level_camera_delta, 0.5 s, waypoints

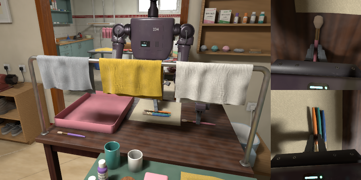R 123 488 974, 11 91 -41, -24 -38 -90, 10. L 330 496 854, 0 100 0, 29 0 96, 10. Base. Camera 510, 0 35 94, 100 0 0

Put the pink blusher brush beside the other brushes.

R500500499500500500515 L499499501500500501498
